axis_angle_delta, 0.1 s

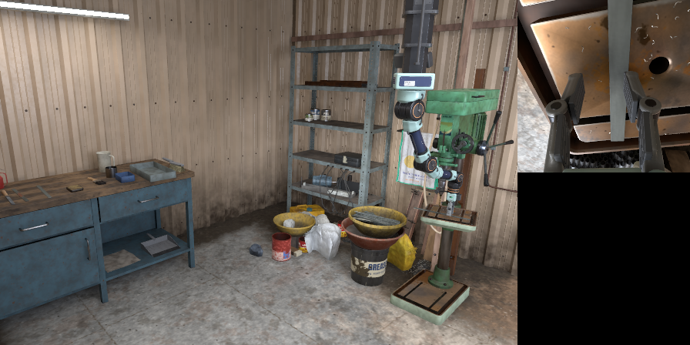R 297 -346 26, -1 0 -100, 90 -44 -1, 40. Base. Camera -2145 311 874, 94 22 -26, 23 -97 0

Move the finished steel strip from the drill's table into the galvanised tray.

position: 1.4 -0.6 -0.2; rotation: -0.53 -0.84 -0.13 0.4
base: 0.0 0.0 0.0
